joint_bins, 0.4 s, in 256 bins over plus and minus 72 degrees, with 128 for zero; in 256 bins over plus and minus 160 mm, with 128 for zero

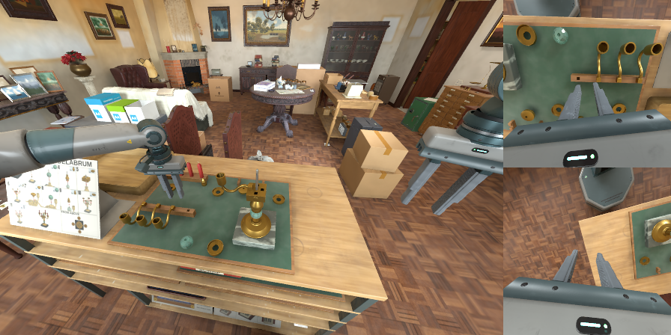R joints 140 69 -116 126 116 -98 84, 417 -377 1148, 0 0 -100, 49 87 0, 46. L joints 101 53 -103 106 -85 83 -124, 586 316 969, 0 -1 -100, -6 100 -1, 30. Torso joints 706. Base. Camera 142 3 1446, 80 3 -60, 4 -100 0

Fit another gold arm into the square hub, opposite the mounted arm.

128 128 128 127 129 127 128 92 125 131 125 126 126 124 115 60 125 128 128 128
